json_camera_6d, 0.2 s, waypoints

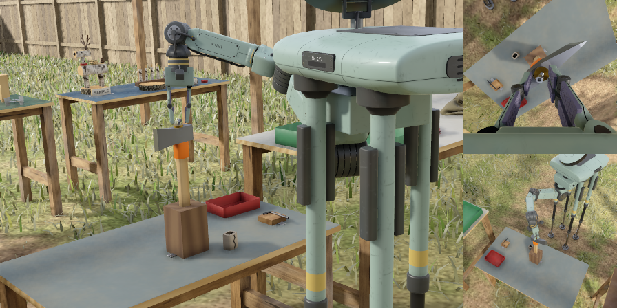R -155 -111 1982, 0 99 14, -99 2 -11, 31. Base. Camera 784, -4 -97 -24
{"arm": {"position": [-0.155, -0.111, 1.982], "rotation": [0.110, 0.135, -0.985, -0.994, 0.018, -0.109], "gripper": 0.031}, "base": [0.000, 0.000, 0.000]}

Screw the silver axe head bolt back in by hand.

{"arm": {"position": [-0.155, -0.110, 1.983], "rotation": [0.521, 0.140, -0.842, -0.853, 0.120, -0.508], "gripper": 0.028}, "base": [0.000, 0.000, 0.000]}
